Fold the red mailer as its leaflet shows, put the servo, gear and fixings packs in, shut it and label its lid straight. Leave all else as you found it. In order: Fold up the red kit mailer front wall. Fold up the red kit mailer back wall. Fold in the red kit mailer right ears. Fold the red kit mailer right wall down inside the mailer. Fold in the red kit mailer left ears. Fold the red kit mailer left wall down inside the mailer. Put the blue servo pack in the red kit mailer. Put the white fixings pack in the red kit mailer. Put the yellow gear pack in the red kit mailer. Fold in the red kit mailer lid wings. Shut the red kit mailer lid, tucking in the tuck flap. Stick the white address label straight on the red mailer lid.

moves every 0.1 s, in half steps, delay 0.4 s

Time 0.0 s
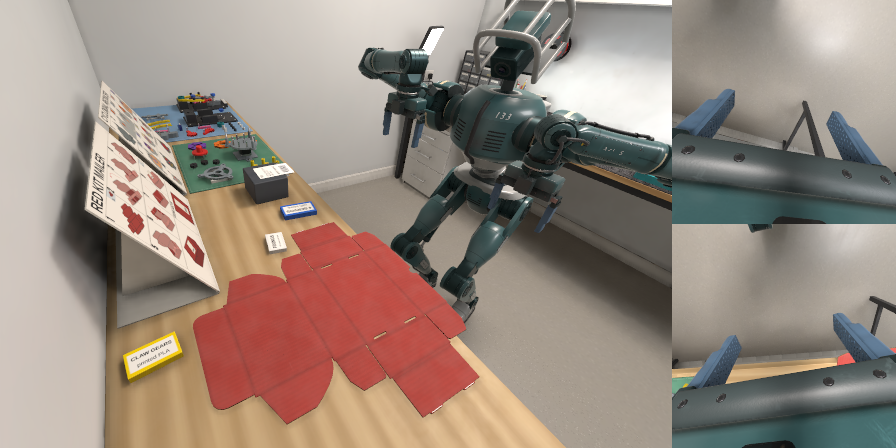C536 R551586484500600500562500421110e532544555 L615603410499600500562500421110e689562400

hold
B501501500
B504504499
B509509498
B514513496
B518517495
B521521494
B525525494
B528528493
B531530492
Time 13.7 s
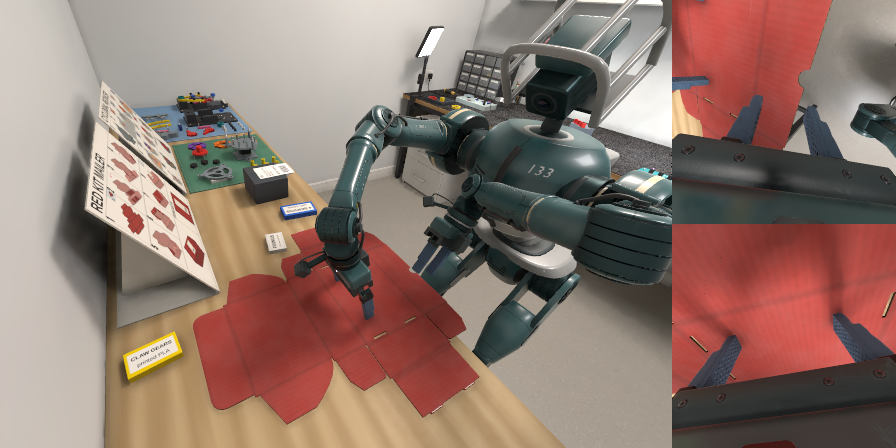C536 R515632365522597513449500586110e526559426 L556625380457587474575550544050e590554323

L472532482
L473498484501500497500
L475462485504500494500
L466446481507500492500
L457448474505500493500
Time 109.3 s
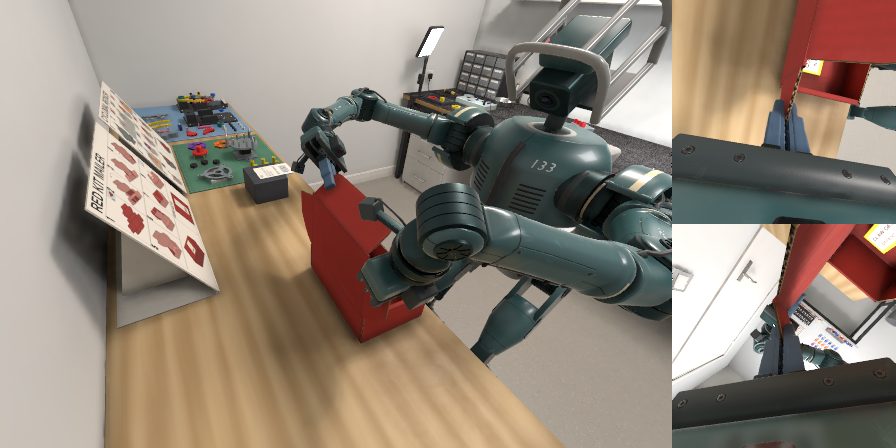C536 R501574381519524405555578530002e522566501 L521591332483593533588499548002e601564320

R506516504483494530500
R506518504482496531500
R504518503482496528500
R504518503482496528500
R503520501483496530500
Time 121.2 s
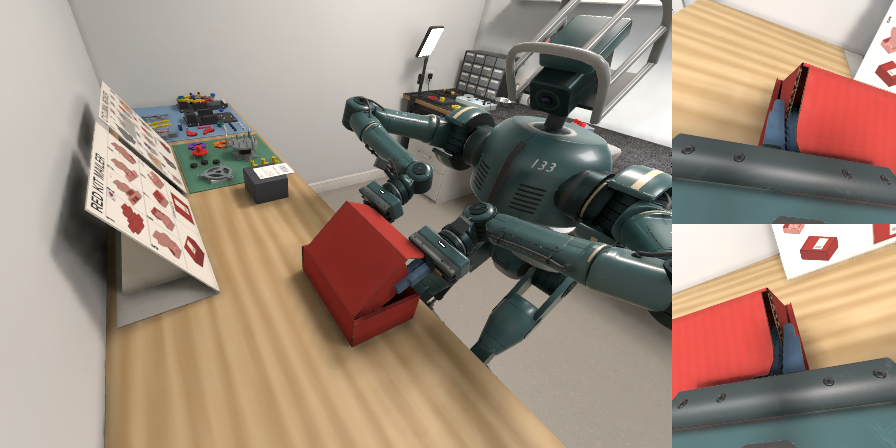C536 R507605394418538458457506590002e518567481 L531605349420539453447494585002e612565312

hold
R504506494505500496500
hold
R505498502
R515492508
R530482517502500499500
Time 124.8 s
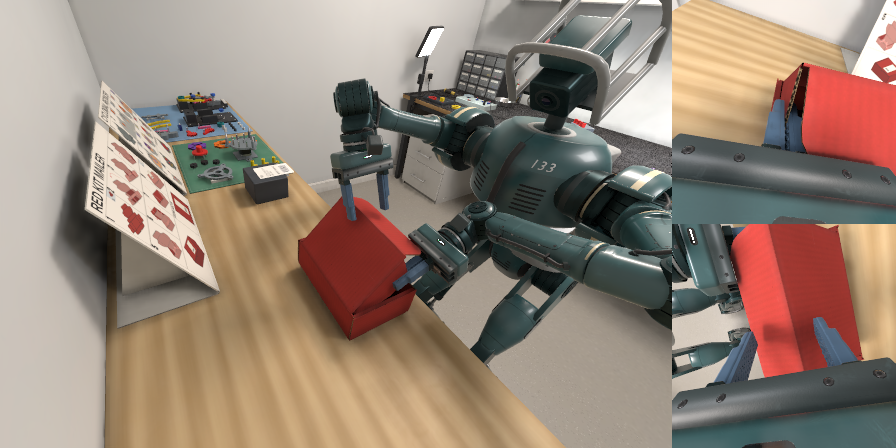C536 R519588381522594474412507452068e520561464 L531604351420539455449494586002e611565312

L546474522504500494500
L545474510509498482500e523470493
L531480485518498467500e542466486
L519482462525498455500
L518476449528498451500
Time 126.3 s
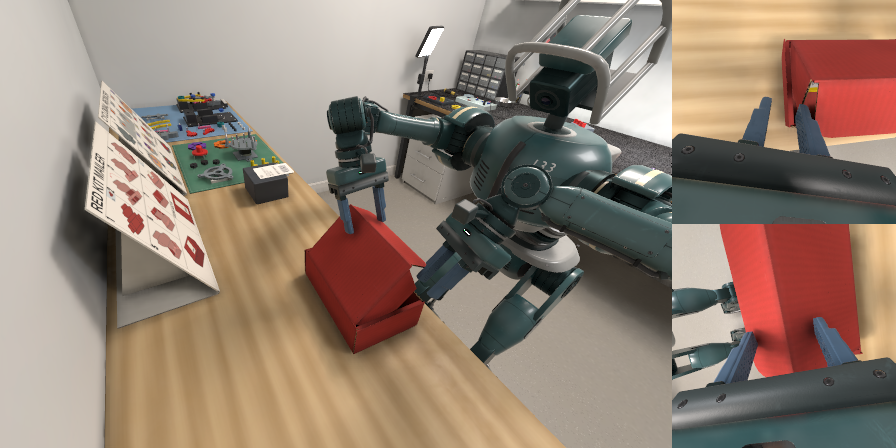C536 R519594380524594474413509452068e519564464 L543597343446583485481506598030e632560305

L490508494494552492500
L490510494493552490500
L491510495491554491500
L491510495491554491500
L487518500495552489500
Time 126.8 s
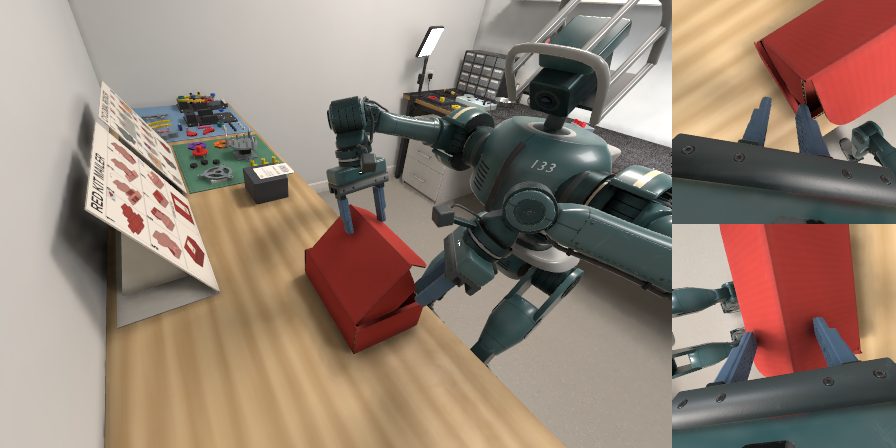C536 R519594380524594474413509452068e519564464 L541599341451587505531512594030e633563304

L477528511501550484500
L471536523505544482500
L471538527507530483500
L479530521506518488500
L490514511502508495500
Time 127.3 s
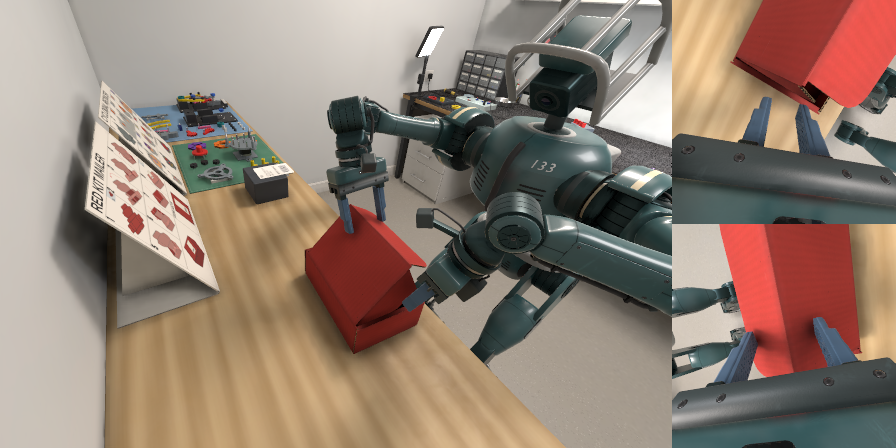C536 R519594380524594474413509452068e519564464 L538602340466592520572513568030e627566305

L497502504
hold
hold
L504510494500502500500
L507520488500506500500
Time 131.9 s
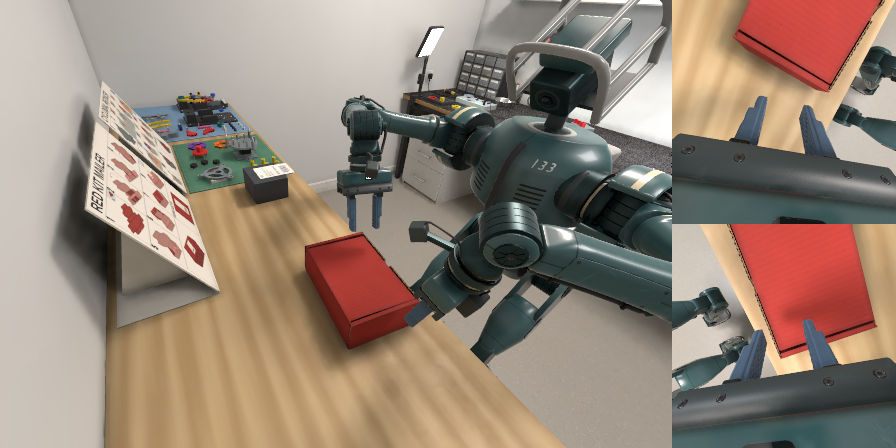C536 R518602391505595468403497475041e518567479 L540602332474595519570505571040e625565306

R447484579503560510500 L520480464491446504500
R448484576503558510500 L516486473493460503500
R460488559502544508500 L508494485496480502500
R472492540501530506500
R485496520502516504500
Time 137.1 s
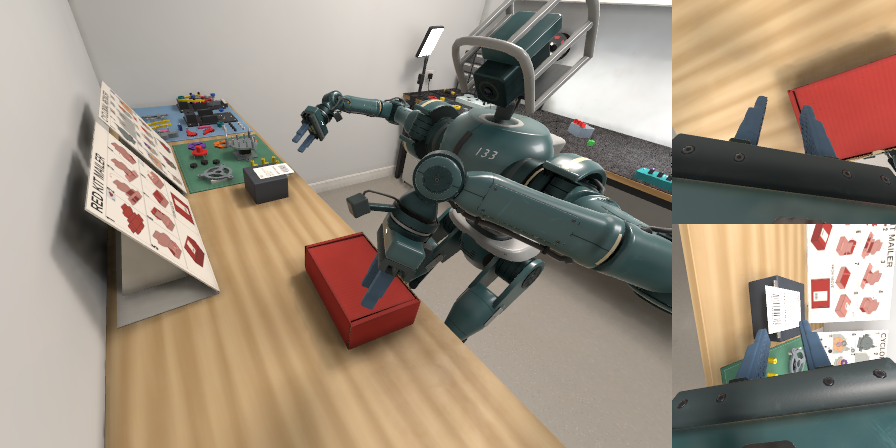C536 R471600495449551430467414461036e564590567 L517594335465593486510519598040e604558315

hold
hold
hold
R500498500
hold
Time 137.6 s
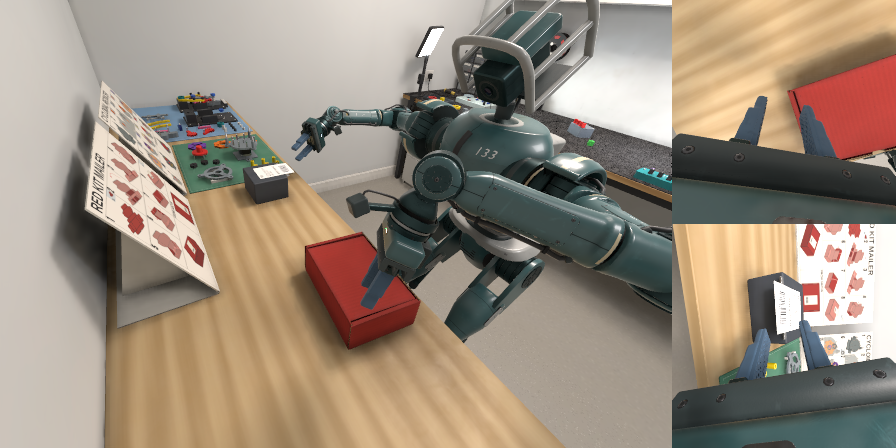C536 R470608495447537424479407469036e567594567 L517594335465593486510519598040e604558315

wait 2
R497506495494500505500
R493514490486500509500
R487524486478500515500
R482530482474500519500
R475526472478500515500
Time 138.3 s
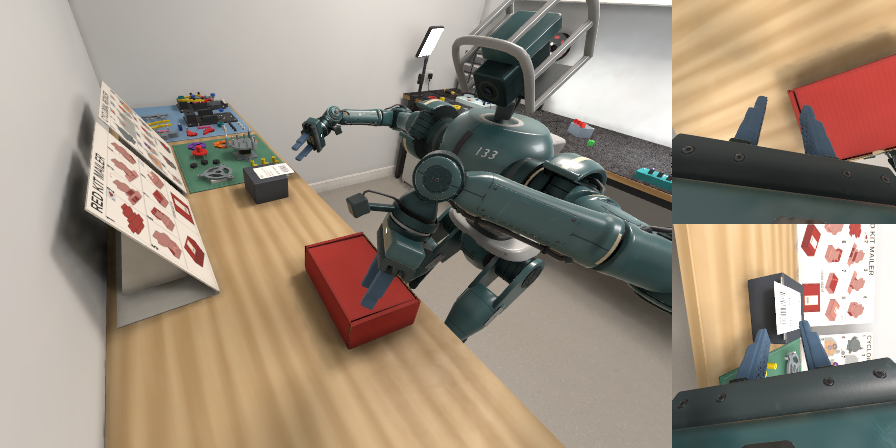C536 R470608495447537424479407469036e567594567 L517594335465593486510519598040e605558315

R472518465486500509500
R477510466494500505500
R485506478
R493502490
hold
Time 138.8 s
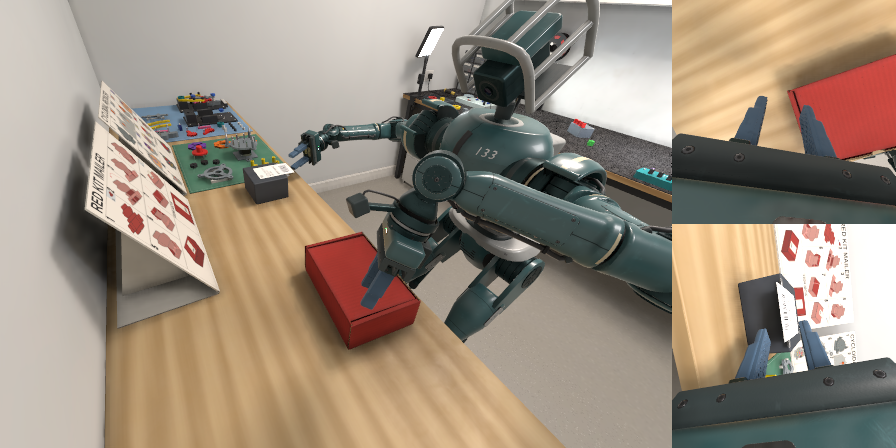C536 R466614490444516419491401487036e566606563 L517594335465593486510519598040e604558315

hold
R500500500500500500464
hold
hold
hold
hold
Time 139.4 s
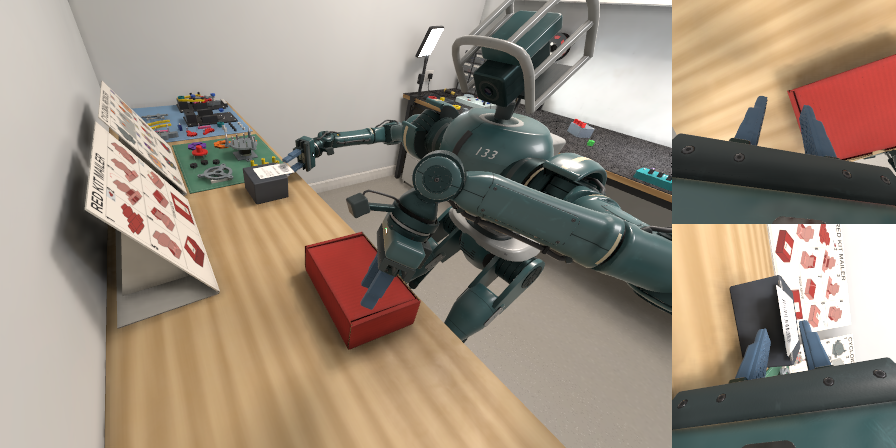C536 R462615485444512418493401490036e561608562 L517594335465593486510519598040e604558315

hold
hold
R503506501
R505500502
R512484506505500496500
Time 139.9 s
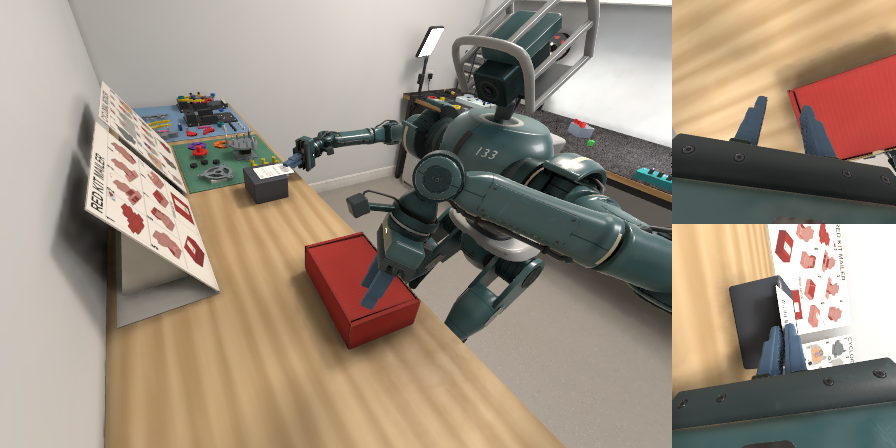C536 R462615485444512418493401490005e560608562 L517594335465593486510519598040e604558315

R516466510506500490500
R512456506511500481500
R506452499514500473500
R503452496514500469500
R501454497515500466500
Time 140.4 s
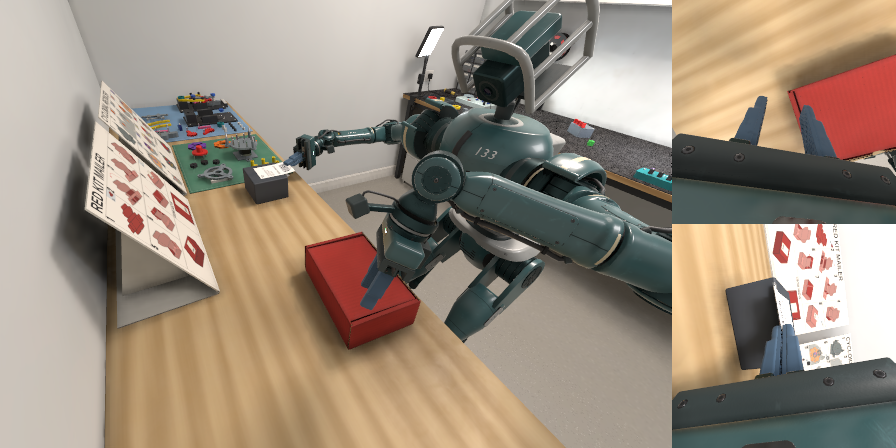C536 R462613485444511418493401491000e561607562 L516594335465593486510519598040e604558315

R499454498515500466500
R499458498514502469500
R500466500512502474500
R500474500508500480500
hold
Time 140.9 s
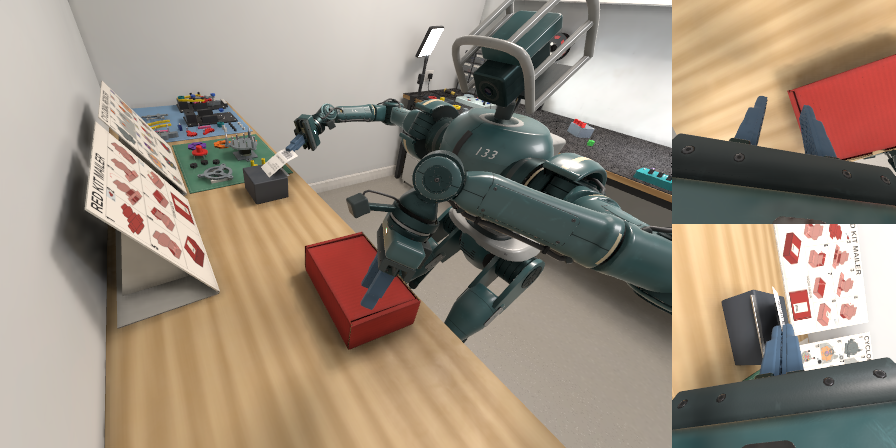C536 R465600486449535421469407478000e557588566 L517594335465593486510519598040e605558315

R500496500501500497500
hold
hold
R504500480
R510500455
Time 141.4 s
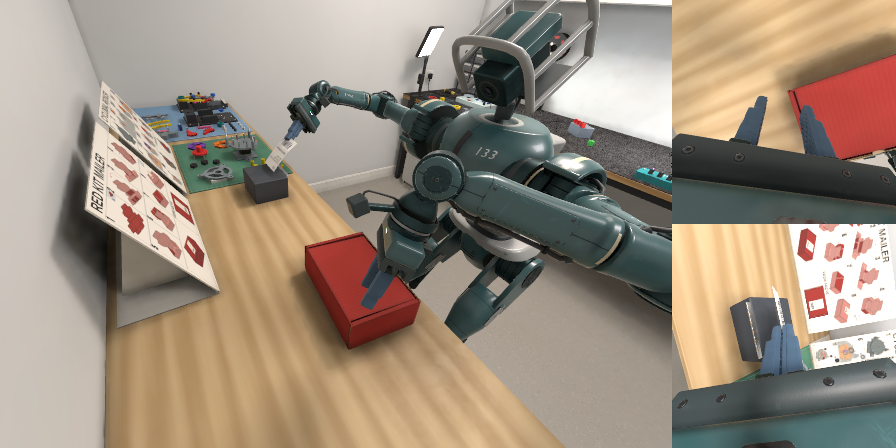C536 R465592486458552426451418471000e549582565 L517594335465593486510519598040e604558315

R518498427500502500500
R524496407
R525498399500502500500
R526498397 L500500500500502500490
R527496399500502500500 L500502504503510501500
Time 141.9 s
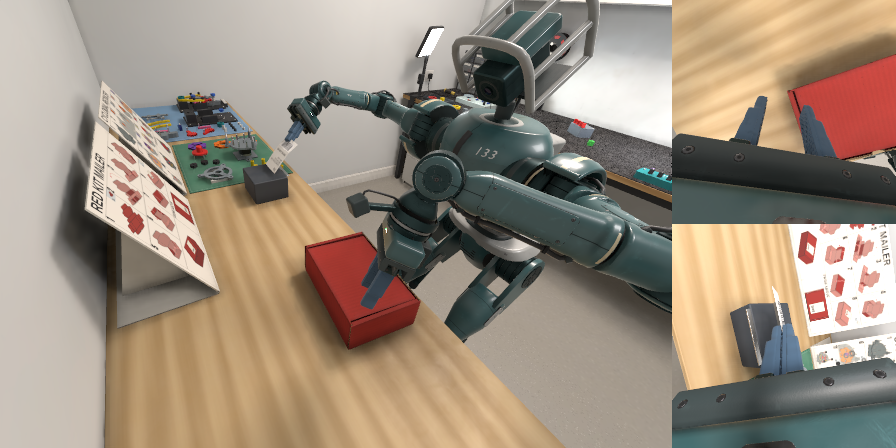C536 R465592483458552426450418470000e548581564 L517594335465593486510519598040e604558315

R529496398500504500500 L502504513506520499500
R532498400e435470451 L502508519509536500500
R536500403e434468445 L504510527512550501500
R540498403498502501500 L505512529514556502500
R545502403 L503510530516556501500
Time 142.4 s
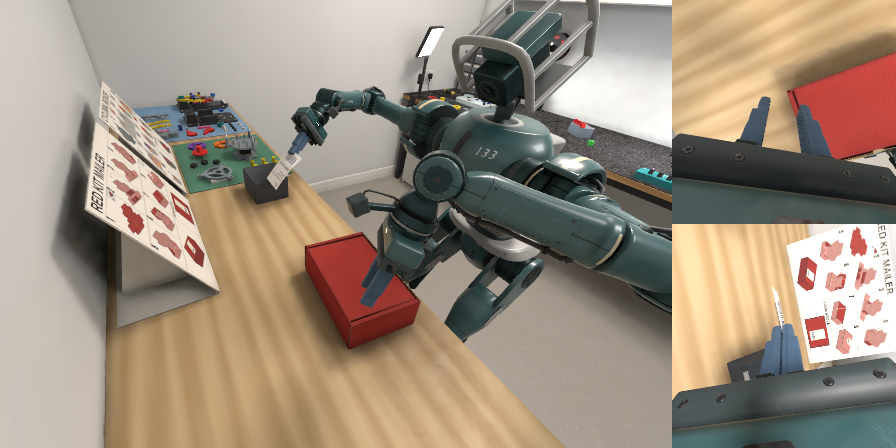C536 R471591458457552427450418471000e534576558 L517594335465593486512519598033e605559315

R548502406500502500500 L503512530515556499500
R552502409500504500500e439470409 L504512531513558500500
R557502411 L504512531514558502500
R559502414 L505510529516554501500
R563504419499502498500 L502508523512542501500
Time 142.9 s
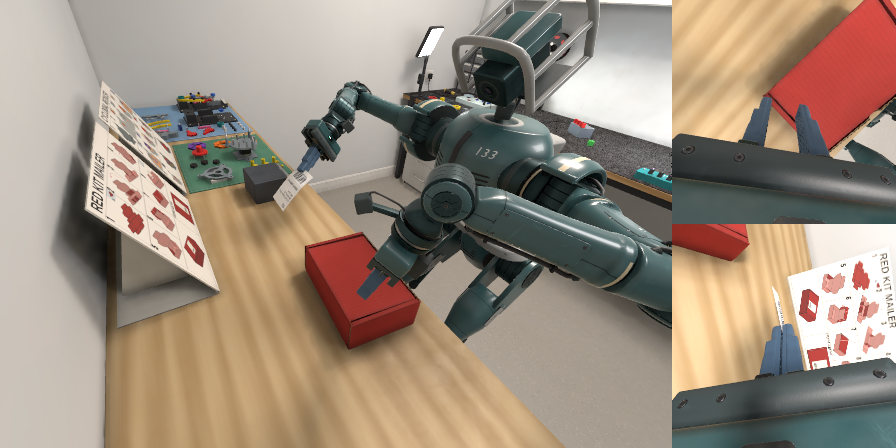C536 R482591428455552428450418473000e515569542 L518596342464592513554508584030e607564313

R568506419e471476383 L501506515507530501500
R569504421500502500500 L502502508
R570504420 L501500502502504499500
R570506420500502500500
R567506426500502500500e510486382
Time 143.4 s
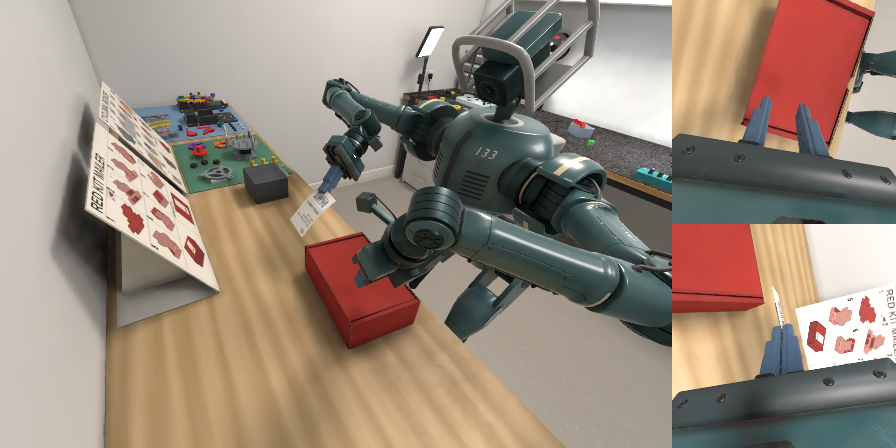C536 R495591406453552428449418474000e501563515 L518599349476589538586501552030e603569313

R554504441500502500500e517486405
R537502460
R518502478
R505500493
hold
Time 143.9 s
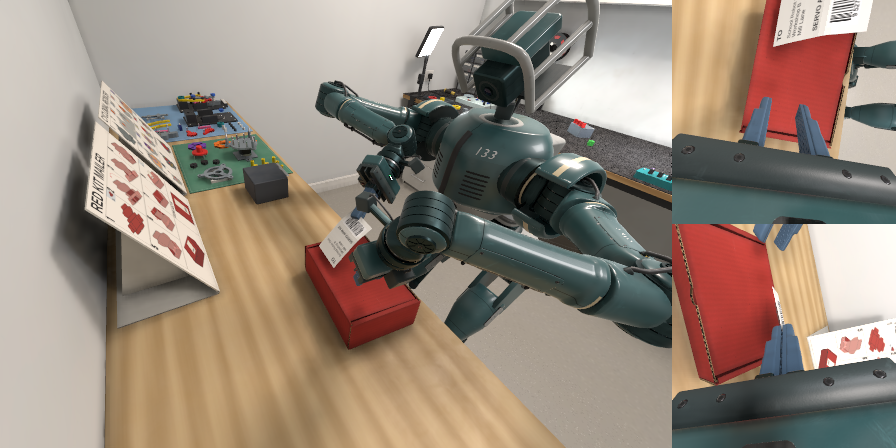C536 R515593382452552430448418475000e499558482 L519599350480588543590500543030e602569314

hold
hold
R497512499
R496524497
R496536497
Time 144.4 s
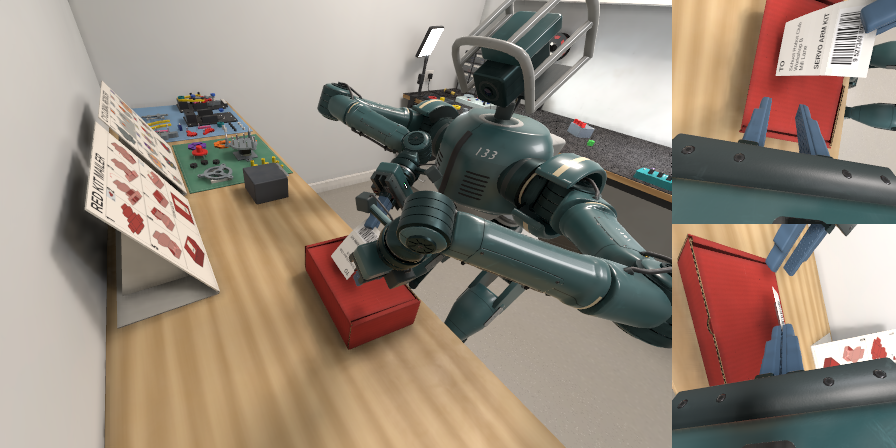C536 R520593377451552430448418475000e500557473 L519599350480588543590500543030e602569314

R499542498
R503540501
R505532502 L499502503
R508528503 L494508516
R512528506 L487516533
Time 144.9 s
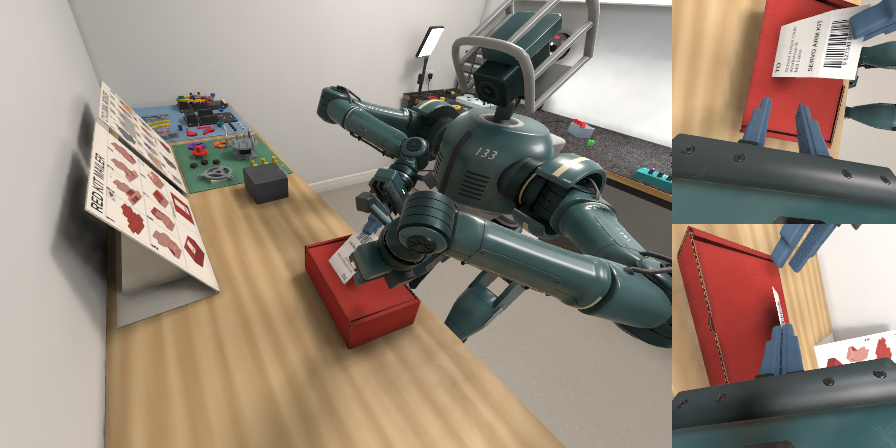C536 R520596376451552430448418475000e500560473 L519599350480588543590500543030e602569314

R514526507 L475526554
R515524508 L467534571e458502514
R510520506 L468540573e459502515
R506514504 L475542563
R505508502 L484542536
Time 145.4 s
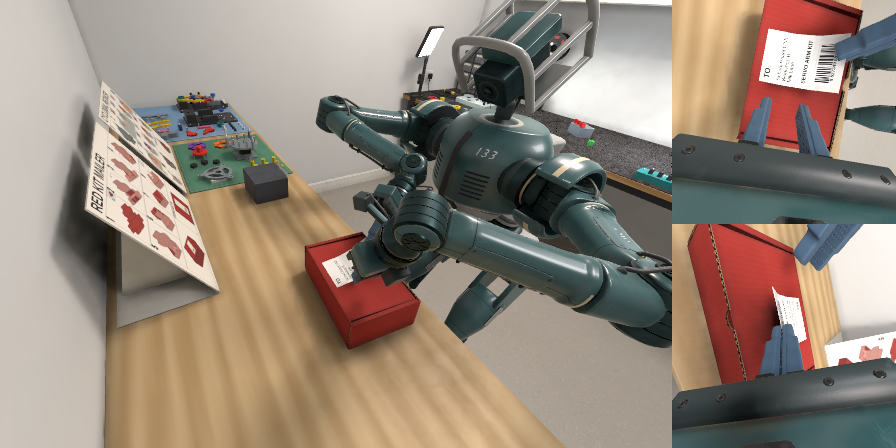C536 R521607377451552430448418475000e499566471 L517601354480588543590500543030e600570314

L495536513
L501526502
R502502499500500500514 L502532499
L502534499
hold
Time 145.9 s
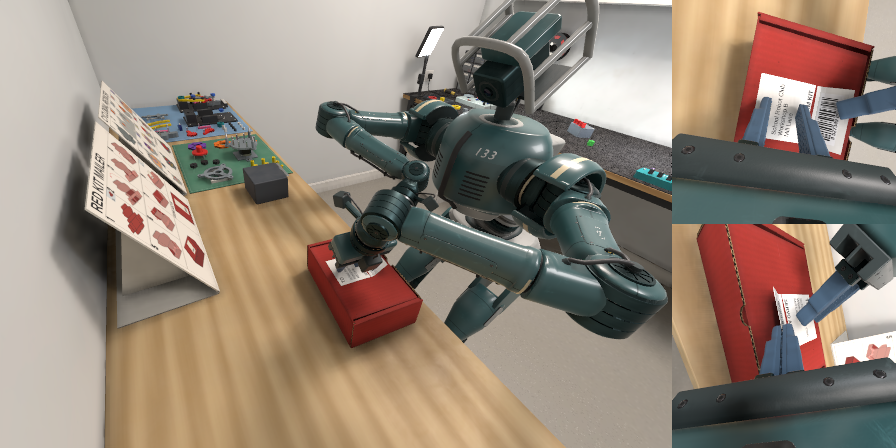C536 R523611378451552430448418475000e499568469 L511611370480588542590500543030e591572318

hold
R503502501
R504502505
R507500510
R511498519e500490504
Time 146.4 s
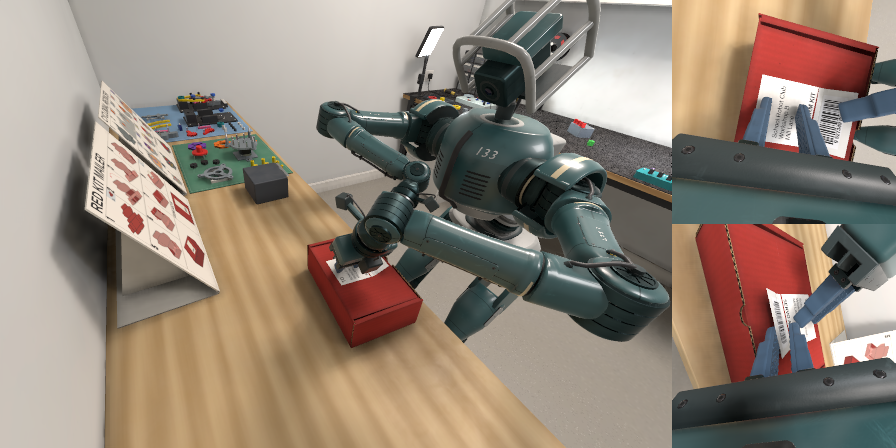C536 R523611378450551430449417476014e499569469 L510612370477588543590503544029e592572317

R515494526503500496500e500484509
R511488528508500485500
R506484526517500470500 L502530499
R497480521520500459500 L502512499
R489478519522500454500 L508494503
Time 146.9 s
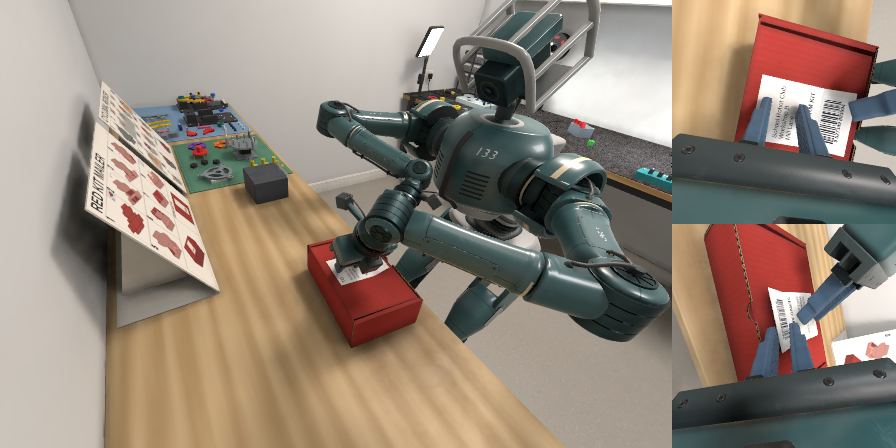C536 R526611381451552430449418476014e499568469 L510612370477587543590503544030e592572317

R474472534522500454500 L537486518
R463466553520500459500 L564486532
R453466569516500468500 L551508524
R445470575512500474500 L523528511
R440472579509500478500 L506532504
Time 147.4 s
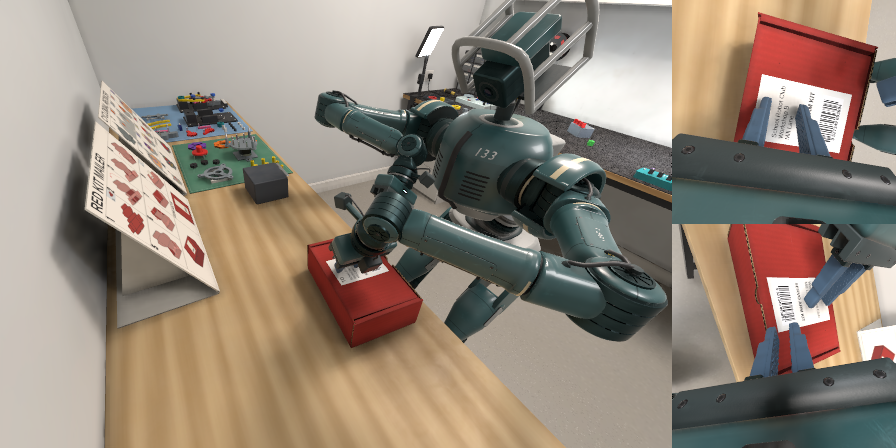C536 R527606388469572439428440465014e498564480 L511611370479588542590501544030e591572317

R442474579510500480500 L503528501
R452480563510500484500e512502558 L503530501
R464486541507500488500e509500538 L503526501
R483494519e504502518 L502504499
R494500505e502498504 L505480496
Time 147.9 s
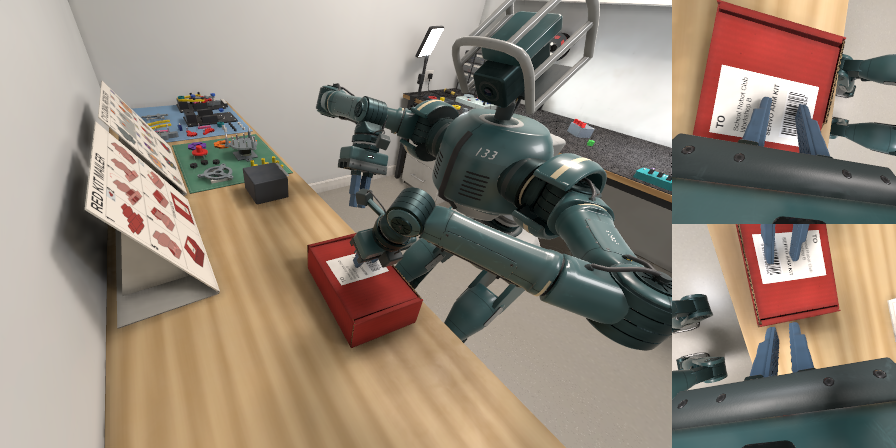C536 R514597406492586449415468459014e498565504 L520612375478588542590501544030e598572315

L520464468
L537458438
L544462421e564490485
L544466421e561492489
L545464423e560494491
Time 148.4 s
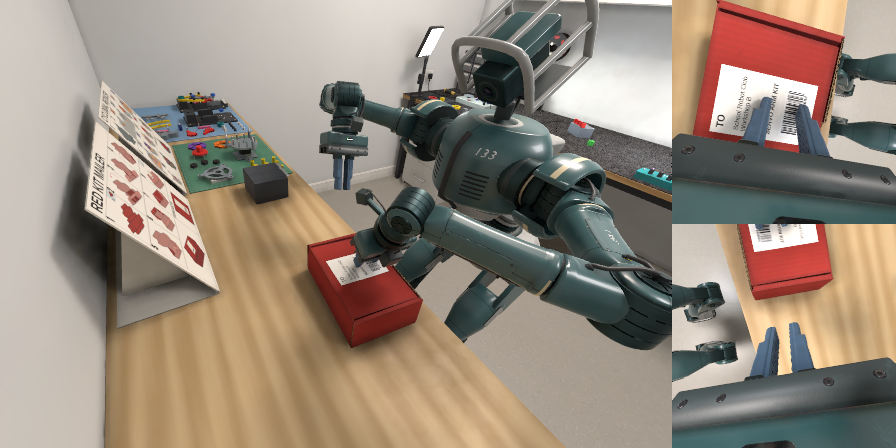C536 R507594416500588453412478458014e500566513 L521612375479588542590500544030e598572315

L545464423
L543466424
L544466421
L545466423
L542468427
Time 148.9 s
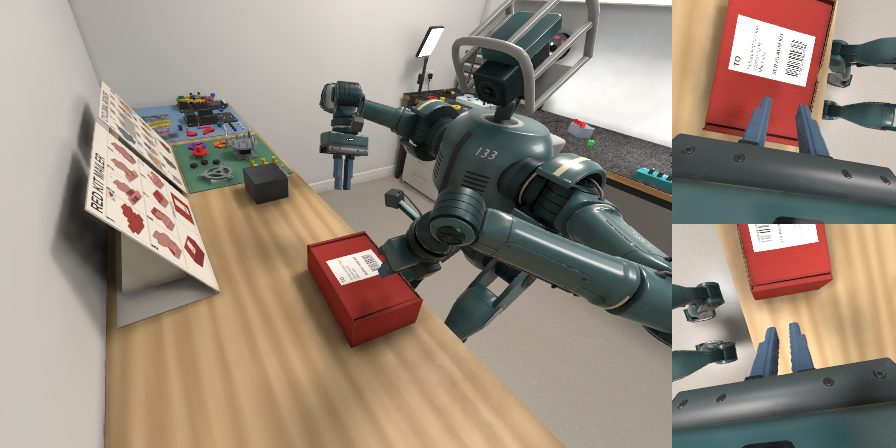C536 R507594416500588453412478458014e500565513 L532600355479588543590500544030e614570311

L532476442
L521482461
L511492481
hold
hold
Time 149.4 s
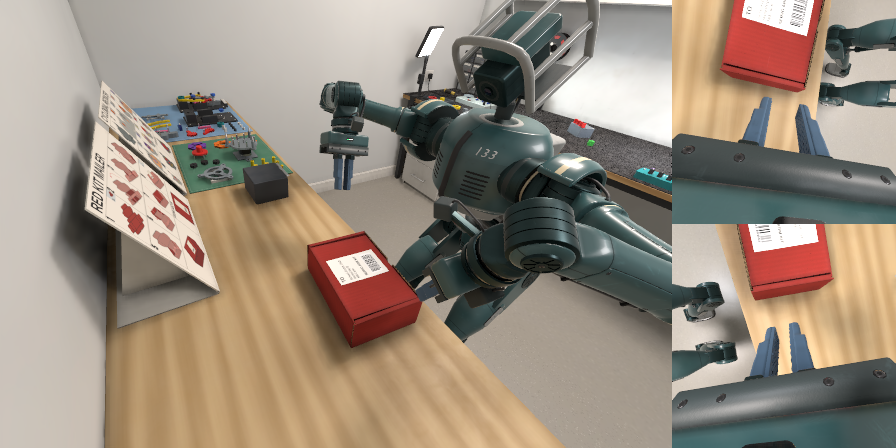C536 R507594416500588453412478458014e500565513 L543591335479588543590500543030e625570311

hold
hold
hold
hold
hold
